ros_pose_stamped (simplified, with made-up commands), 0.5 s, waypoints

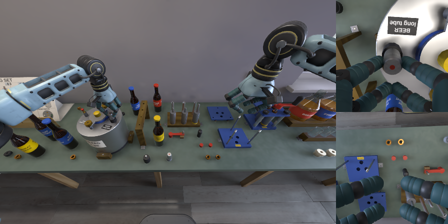R 436 -260 1072, 0 0 -100, 2 100 0, 16, tips 18 -16 109, 19 17 109, -19 16 109, -19 -16 109. L 539 267 964, 0 0 -100, 20 98 0, 17, tips 18 17 131, 19 -17 131, -19 -6 128, -19 6 127. Base. Head 0 45. Camera 135 0 1368, 70 0 -71, 0 -100 0
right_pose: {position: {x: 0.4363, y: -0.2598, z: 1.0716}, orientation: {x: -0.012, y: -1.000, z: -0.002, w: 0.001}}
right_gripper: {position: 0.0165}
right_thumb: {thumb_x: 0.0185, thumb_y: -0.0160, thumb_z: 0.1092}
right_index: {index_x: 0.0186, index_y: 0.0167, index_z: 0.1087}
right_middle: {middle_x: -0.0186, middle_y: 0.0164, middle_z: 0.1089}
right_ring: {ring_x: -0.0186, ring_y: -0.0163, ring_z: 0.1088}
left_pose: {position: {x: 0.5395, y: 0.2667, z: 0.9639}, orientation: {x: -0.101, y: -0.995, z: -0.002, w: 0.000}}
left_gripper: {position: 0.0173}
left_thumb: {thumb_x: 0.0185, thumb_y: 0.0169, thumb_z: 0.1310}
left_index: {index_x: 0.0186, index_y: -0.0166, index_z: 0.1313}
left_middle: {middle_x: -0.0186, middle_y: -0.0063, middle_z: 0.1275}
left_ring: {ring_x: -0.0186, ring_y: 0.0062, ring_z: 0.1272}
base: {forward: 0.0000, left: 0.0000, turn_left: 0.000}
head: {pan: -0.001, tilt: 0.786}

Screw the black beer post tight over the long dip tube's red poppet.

right_pose: {position: {x: 0.4362, y: -0.2599, z: 1.0716}, orientation: {x: -0.012, y: -1.000, z: -0.002, w: 0.001}}
right_gripper: {position: 0.0169}
right_thumb: {thumb_x: 0.0185, thumb_y: -0.0159, thumb_z: 0.1095}
right_index: {index_x: 0.0186, index_y: 0.0166, index_z: 0.1089}
right_middle: {middle_x: -0.0186, middle_y: 0.0165, middle_z: 0.1088}
right_ring: {ring_x: -0.0186, ring_y: -0.0159, ring_z: 0.1081}
left_pose: {position: {x: 0.5243, y: 0.2518, z: 0.9641}, orientation: {x: -0.650, y: -0.760, z: -0.002, w: 0.000}}
left_gripper: {position: 0.0025}
left_thumb: {thumb_x: 0.0184, thumb_y: 0.0053, thumb_z: 0.1268}
left_index: {index_x: 0.0186, index_y: 0.0014, index_z: 0.1238}
left_middle: {middle_x: -0.0186, middle_y: -0.0011, middle_z: 0.1254}
left_ring: {ring_x: -0.0186, ring_y: 0.0009, ring_z: 0.1250}
base: {forward: 0.0000, left: 0.0002, turn_left: 0.000}
